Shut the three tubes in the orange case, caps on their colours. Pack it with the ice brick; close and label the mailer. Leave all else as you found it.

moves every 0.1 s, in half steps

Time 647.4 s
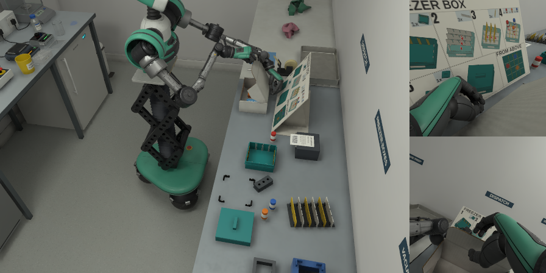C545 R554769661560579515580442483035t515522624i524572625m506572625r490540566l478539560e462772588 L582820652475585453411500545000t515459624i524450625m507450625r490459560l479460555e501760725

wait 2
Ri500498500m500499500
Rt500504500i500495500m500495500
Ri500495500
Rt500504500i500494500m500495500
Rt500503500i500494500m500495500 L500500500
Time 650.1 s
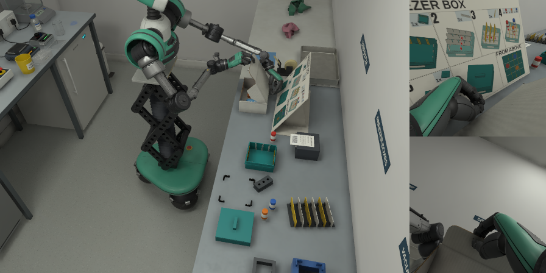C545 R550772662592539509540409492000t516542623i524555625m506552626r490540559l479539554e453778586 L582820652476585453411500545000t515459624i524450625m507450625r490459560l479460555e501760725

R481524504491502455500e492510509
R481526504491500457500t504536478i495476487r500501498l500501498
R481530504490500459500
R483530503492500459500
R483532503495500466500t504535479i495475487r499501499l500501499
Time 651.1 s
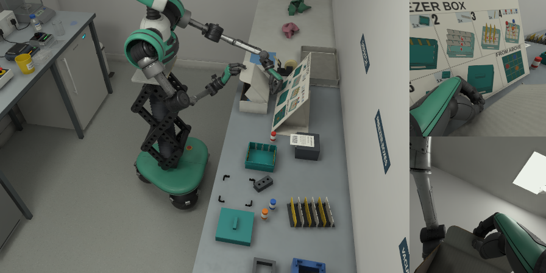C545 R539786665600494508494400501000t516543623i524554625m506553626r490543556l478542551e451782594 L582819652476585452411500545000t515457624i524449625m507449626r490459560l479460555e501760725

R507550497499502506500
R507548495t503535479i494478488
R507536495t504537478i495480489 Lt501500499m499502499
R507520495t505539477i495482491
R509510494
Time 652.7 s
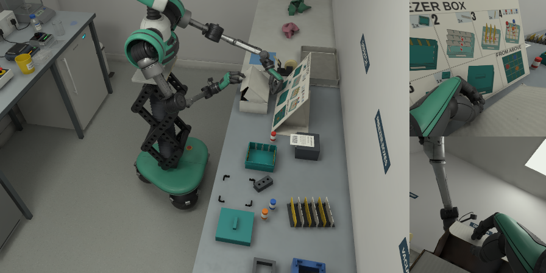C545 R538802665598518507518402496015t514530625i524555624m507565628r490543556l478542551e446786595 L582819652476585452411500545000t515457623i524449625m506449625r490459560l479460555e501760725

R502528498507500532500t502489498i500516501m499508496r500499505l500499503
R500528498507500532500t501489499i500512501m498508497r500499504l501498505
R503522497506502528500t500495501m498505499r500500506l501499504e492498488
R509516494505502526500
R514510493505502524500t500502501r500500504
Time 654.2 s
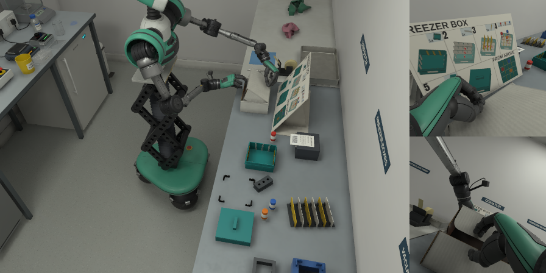C545 R539811665584554509554417488034t515522625i524571625m506571626r490540566l479539560e442787592 L575808657476585453411500546000t515456622i524450625m506450625r490458559l478459554e498760742

Rm500502501 L461472508t500501500i499503499m500502499r500499497l500499498
L474482505i499502499m502501499
Lm501502500r500500501l501500500
Rm500503500 Lt501496499i499502499m500502499r500501503l501501502
Lt501495499i498503499m500503499r500501504l501501503
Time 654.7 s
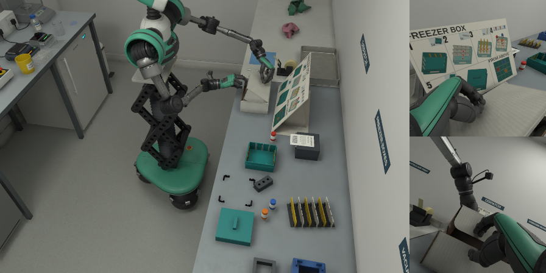C545 R539811665584554509554417488035t515522625i524571625m506571626r490540566l479539560e442787592 L569804659476585453411500546000t515458623i525451625m506451625r490458557l478459552e496759748

Lt500496499i499504499r500501503
R504500499500498500500 Li499504499l500501502
R506502499 Lt500496499i499505498
R504504499 L498504500
R502508500 L494508501
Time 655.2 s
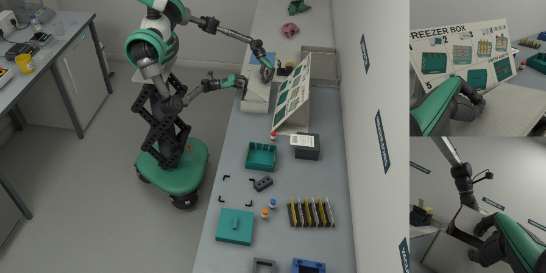C545 R540812665584553509554417488035t515522625i524571625m506572625r490540566l479539560e442786592 L569804658476585453411500546000t515457623i525451625m507451625r490459561l478460556e496760748

R500510502m500502501 L489514502
R500512502 L487518501r500500501
R496510501 L487520501
R494510501 L485522501l501500501
R489506502m500504501 L485522501t500496499i498503499
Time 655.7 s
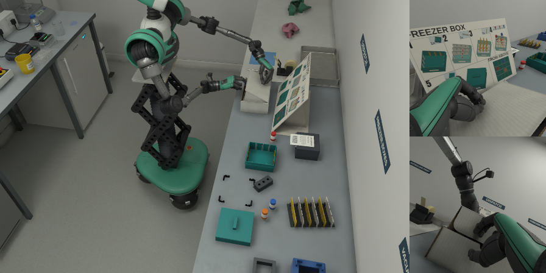C545 R538815665584554510555417488034t515522625i524571625m506570625r490540566l479539560e442787593 L568806659477585452411501546000t515457623i525451625m507449625r490459562l478460556e495760750

R487504501 L487522501t500494499m499505498
R489500502m500505502 L489522502t501493498
Lt501492497i498505498m499506497
Rm500506502 Lt501492496i498506497l500500499
Lt501491496i498507497m499507497
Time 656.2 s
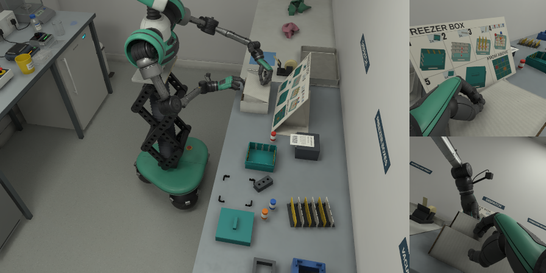C545 R536815666584554510555417488034t515522625i524571625m506570625r490540566l479539560e440787593 L567807659477585452411501546000t515455623i524450625m507449625r490459562l479460556e494761750

Lt501490496m499508497r500500499
R498498500m500507501 Lt500498500i499503499m499504499r500500497l501499498
R474494505 Lt500501500i499502499m500503499
R449488510 L494516501r500499498l500499498
R433476506m500501500 L491520502r500499500l500500499
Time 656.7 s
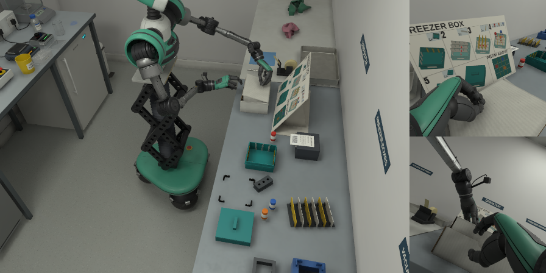C545 R529814667584554510555417488037t515522625i524571625m506577626r490540566l479539560e438788592 L567808659476585452411501546000t515457623i524449625m507449625r490459559l479459554e494761750

R431464496m500496499 L489524502m499502500l500500501
R435458490e469494463 L491530502r500500501
R439460489e475492466 L496526501
R462474494m500498500 L498520502
R486490499m500499500 L498512502
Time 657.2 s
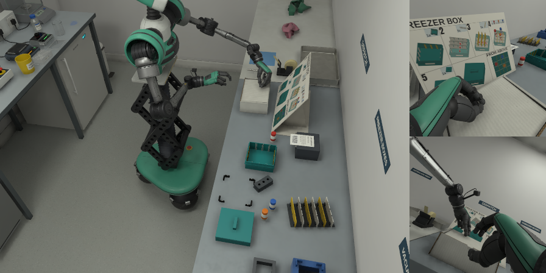C545 R516805665584554510555417488035t515522625i524571625m506572625r490540566l479539560e430787584 L566811659476584452411501546000t515458623i524450625m506450625r490458560l479460555e493763750

R500500500 L497492503m500501500e505490507
L497470503
L500446502
L498440500
L498460500
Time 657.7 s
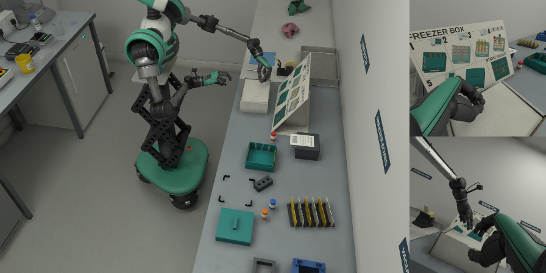C545 R516805665584554510555417488035t515522625i524571625m506572625r490540566l479539560e430787584 L565802659476585453411500546000t515458623i524450625m506450625r490458560l479460555e494759752

hold
hold
hold
hold
Lm500502499 B500499501
B499493507
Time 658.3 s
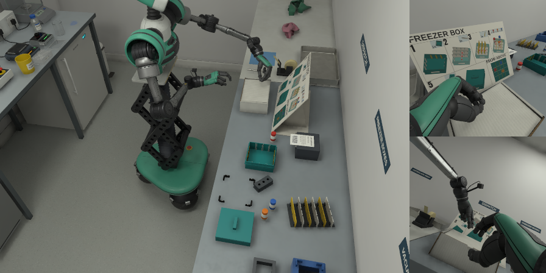C545 R516805665584554510555417488035t515522625i524571625m506572625r490540566l479539560e430787584 L565801659476585453411500546000t515458623i524450625m506450625r490458560l479460555e495758753

B498481519
B498467533
B498457543
B498452547
B498453546
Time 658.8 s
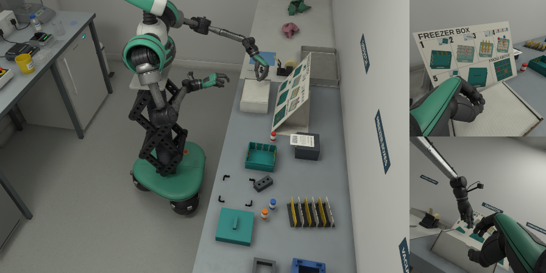C545 R512805660582554519555417494035t515522625i524571625m506572625r490540566l479539560e436787570 L562801660481585450406500535000t515458623i524450625m506450625r490458560l479460555e481758745

B498459540
B499471530
B499485516
hold
hold
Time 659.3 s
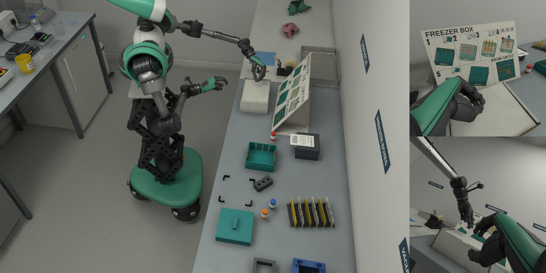C545 R510805655580554527556417499035t515522625i524571625m506572625r490540566l479539560e442787559 L559801659486585449404500527000t515458623i524450625m506450625r490458560l479460555e471758737

hold
hold
hold
hold
hold
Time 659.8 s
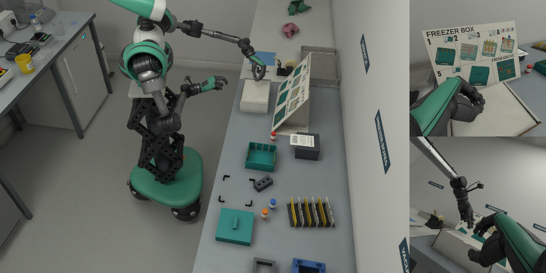C545 R509805655580554526556417499035t515522625i524571625m506572625r490540566l479539560e442787559 L559801660486585449404500527000t515458623i524450625m506450625r490458560l479460555e471758737

hold
R524496462498506502500t500502500i500499500m500499500
R547492422495512505500t500501500
R563488397495514505500t500512498i499494499m500494499r500500499l500500499
R563488397495514505500t499503500i500498500m500498500r500500501l501500500e508462442
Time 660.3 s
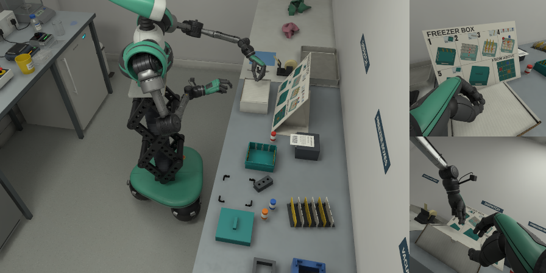C545 R517804643580556520558418498030t516525624i523569625m506570625r490540566l479539560e442784552 L559801660486585449404500527000t515458623i524450625m506450625r490458560l479460555e471758737

R563488399495514505500t500507498i500496499m500497499r499500500e510460445
R562488401495514505500t502519494i499490498m500490497r500500498l500500498e507460450
R562490403495514505500t500502500i500499500m500499500r500500499l500499500e503462456
R562490401495514505500t501508498i500496499m500496499r500500498l500500498e502462460
R562490401494516507500t499487503i501505501m500505502r500500502l500500501e504462462
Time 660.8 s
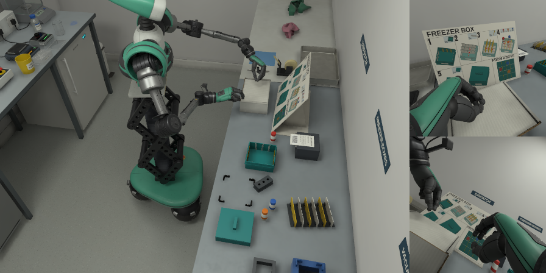C545 R533802617579561508561421494012t516536622i523563624m506564624r490540565l479539559e443773539 L559801660486585449404500527000t515458623i524450625m506450625r490458560l479460555e471758737

R562492401494516507500
R564494401495514505500
R564498401495512503500
R566502402495512503500
R568506404495512503500e511476486
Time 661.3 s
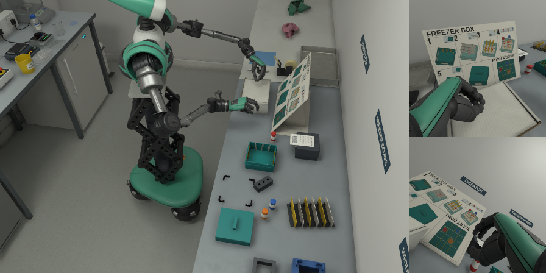C545 R549801591577564496564423490025t515527624i524566625m506567625r490540566l478539559e444766532 L559801660486585449404500527000t515458623i524450625m506450625r490458560l479460555e471758737

R570514404495510503500e516480491
R569518406495508503500
R571522409497508503500
R571524409497506503500
R570526411498506502500
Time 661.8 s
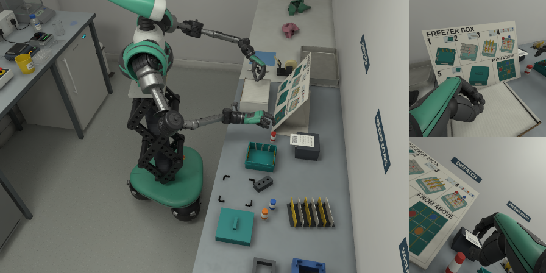C545 R565806569574566489565425488025t515527624i524566625m506567625r490540566l478539559e448763532 L559801660486585449404500527000t515458623i524450625m506450625r490458560l479460555e471758737

R565524416498506502500
R544516446
hold
hold
hold
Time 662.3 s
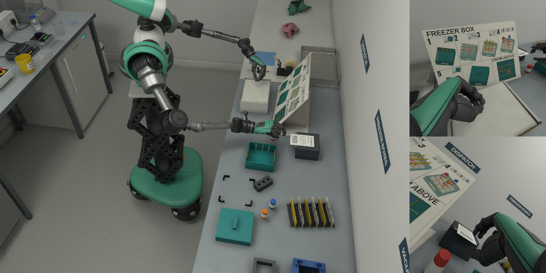C545 R577810555573567486566426487025t515527624i524566625m506567625r490540566l478539559e452764535 L559801660485585449404500527000t515458623i524450625m506450625r490458560l479460555e471758737

hold
R527518498e524504520
R555532493500498500500e544512544
R563530493
R555518493
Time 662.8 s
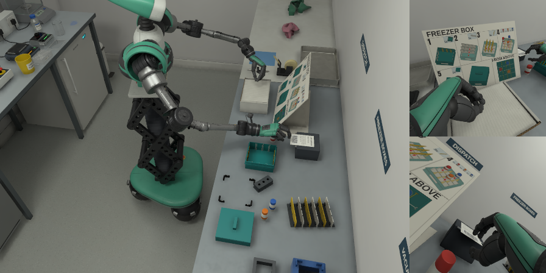C545 R585815554573567487566426488025t515527624i524566625m506567625r490540566l478539559e459766542 L559801660486585449404500527000t515458623i524450625m506450625r490458560l479460555e471758737

R546506494
R541500492
R526498495
hold
hold
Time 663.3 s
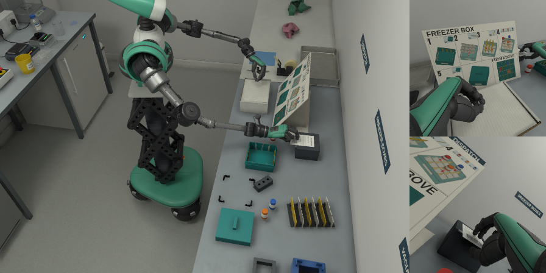C545 R593816553573567487566426488025t515527624i524566625m506567625r490540566l478539559e466766550 L559801660486585449404500527000t515458623i524450625m506450625r490458560l479460555e471758737

hold
Rt500502500i500499500m500497500
Rt500504500i500497500m500495500
hold
Rt500503500i500496500m500495500
Rt500503500i500497500m500495500
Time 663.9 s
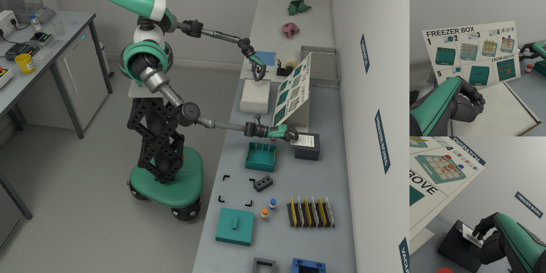C545 R593816553573567486566426488018t515530624i524564625m506563625r490540566l478539559e466766550 L559801660486585449404500527000t515458623i524450625m506450625r490458560l479460555e471758737

Ri500496500m500495500
Rt500503500i500496500m500495500
Rt500503500i500496500m500495500
Ri500496501m500500499
Rt499504500i500496500m500500499
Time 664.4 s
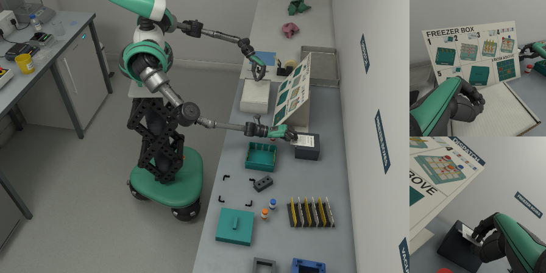C545 R593815553573567486566425488010t516533624i524558625m506557626r490540566l478539559e466766550 L559801660486585449404500527000t515458623i524450625m506450625r490458560l479460555e471758737

Rt499504500i500495500
Rt499500500i500498499
Rt501505498i499496499m500497499r500500499
Rt501510496i498495497m500495498r500500497l501500497
Rt501512496i498494498m500495498
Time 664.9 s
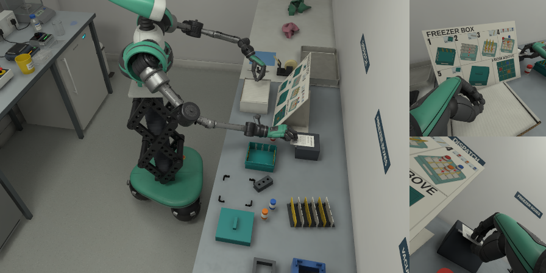C545 R593815553573567486565425488005t515536623i524555626m506557625r490540565l479539559e466766550 L559801660486585449404500527000t515458623i524450625m506450625r490458560l479460555e471758737

Rt501506499i499496499m500496499r500500497
R500500500t501502500i499495498m500496498r500500497l500500498
R500482500t501502500i499494498m499495498r500500497l500500498
R498462500t501506498i499493497m499494497r500500497l500501498
R489442502t501507498m500497499r500500497l501501498
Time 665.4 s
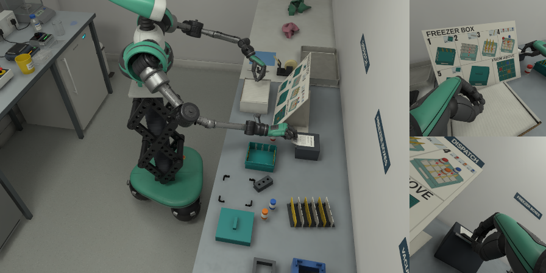C545 R593812553573567486566426488000t516539623i523552624m506553623r490540561l479539555e465765547 L559801660485585449404500527000t515458623i524450625m506450625r490458560l479460555e471758737

R479430504t501508497m500498499l501501498
R462418506i499497499r500501498l500501498e466464438
R449414510t500507498m500497499r500501498e459456432
R438416511l500501498e453452433
R440422512r500501498
